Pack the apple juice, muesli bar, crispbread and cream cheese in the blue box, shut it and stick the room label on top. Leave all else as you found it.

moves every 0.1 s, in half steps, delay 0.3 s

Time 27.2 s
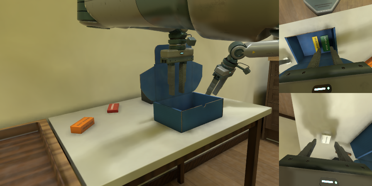C513 R589569506468588535426500433081e690507452 L530547443498600505414501450040e474473380

L372504447508510504500
L368510459511512504500
L368516475511512504500
L372528500511512504500
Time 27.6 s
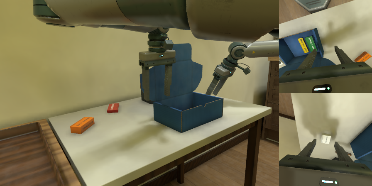C513 R590569506468588535426500433081e690507452 L509548433497599511411502455080e458472364

L382538530511510504500
L403548561508510504500e495532496
L422552589508508504500
L440548609509508506500
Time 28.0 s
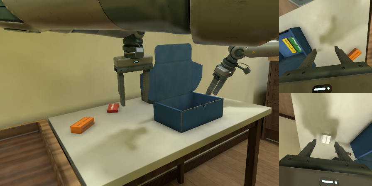C513 R590569506468588535426500433081e690507452 L490550430496598517408503461080e446476347

L451542620512510506500
L457528628515514506500
L461516633518516507500e551528577
L463502636520518507500e555522576
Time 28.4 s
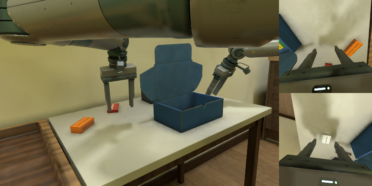C513 R589569506469588535426500433081e690507452 L474560445495597522406503467080e447482349

L465490639522520506500
L468482640523522507500
L470482636523522507500
L475500622523520507500
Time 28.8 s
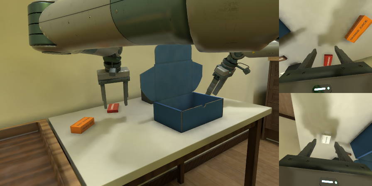C513 R589569506469588535426500433081e690507452 L466563467495595531403503476080e454487361

L481524600520516507500
L488544564
L496550531
L500536510
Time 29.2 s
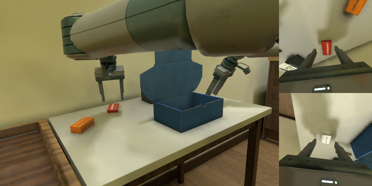C513 R590569506469588535426500433081e690507452 L461561487496591541401502488080e466492374

hold
hold
hold
hold
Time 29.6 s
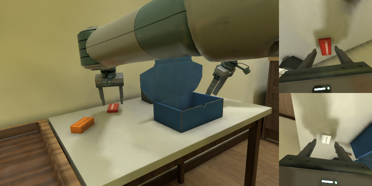C513 R590569506468588535426500433081e690507452 L459569495496589546400500492080e473498379

hold
L502498496
hold
hold
hold
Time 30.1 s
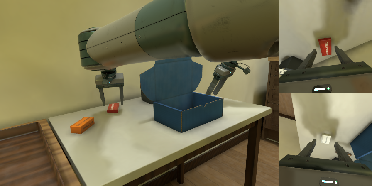C513 R590569506468588535426500433081e691507452 L460569495496588547400500492080e473499379

L500512497500502500500e515506506
L500526497500504500500
L500536497500506500500
L499536498500506500500
L498524497
hold
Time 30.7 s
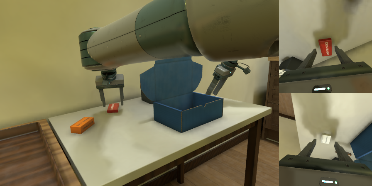C513 R590569506468588535426500433081e690507452 L460571495497588547400500493080e474499380

hold
L502498496500500500484
hold
hold
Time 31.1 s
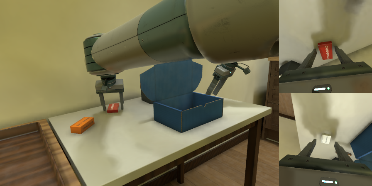C513 R590569506468588535426500433081e690507452 L459576496498588547400500495080e475503381

hold
L499498496503500500488
hold
hold
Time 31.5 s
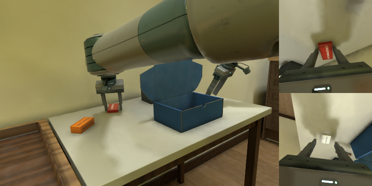C513 R590569506468588535426500433081e690507452 L460577496498589546400500496064e476503381

L499496496500500500500
hold
hold
hold
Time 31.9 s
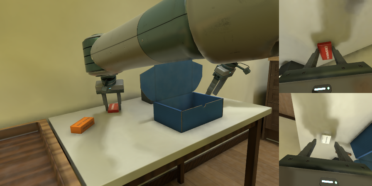C513 R590569506468588535426500433081e690507452 L460577496498588547400500496055e475503380

hold
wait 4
L501470494
L503442490
L507414470
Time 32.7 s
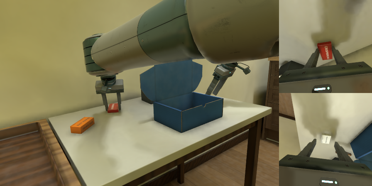C513 R590569506468588535426500433081e690507452 L459576496498588547400500495055e475503380

L514408442e428440445
L521424411500498500500e410442418
L528448388e408454406
L535468375499496498500e416466403
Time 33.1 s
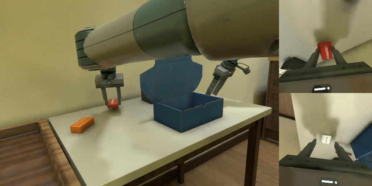C513 R590569506468588535426500433081e690507452 L460567494497588547400499495055e471499378

L539474370499494498500e426468403
L542476367499492498500
L545472368499490498500
L549470370499488498500
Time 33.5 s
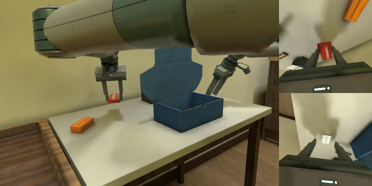C513 R590569506468588535426500433081e691507452 L465558476496588547400499493055e456489362

L551466373499486498500
L553464374499484498500e469472433
L554462376499482498500
L555460378499480498500
